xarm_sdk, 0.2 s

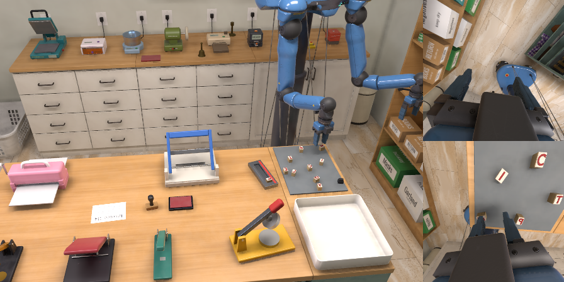R 415 -195 84, 0 -1 -100, -6 -100 1, 42. L 451 395 101, 0 0 -100, 0 -100 0, 94. Base. Camera 1580 -1397 1266, -72 36 -60, 44 90 0
right.set_servo_cartesian([414.6, -195.1, 83.8, 179.2, -0.3, -3.6])
right.set_gripper_position(378)
left.set_servo_cartesian([451.1, 395.4, 101.3, -180.0, 0.0, 0.0])
left.set_gripper_position(850)
base.move(0.0, 0.0, 0.0)

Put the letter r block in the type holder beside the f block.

right.set_servo_cartesian([408.8, -164.3, 77.6, 179.7, -0.1, -3.7])
base.move(0.0, -0.1, 0.0)
